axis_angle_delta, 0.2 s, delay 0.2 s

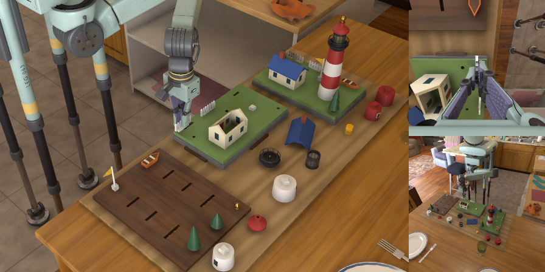R 569 54 85, 0 -1 -100, -100 0 0, 3. Base. Camera 1314 -698 996, -49 55 -68, 75 66 0

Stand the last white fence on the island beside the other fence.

position: -0.9 3.0 -0.7; rotation: 0.82 0.57 0.02 0.4; gripper: 0.0
base: 0.0 0.0 0.0
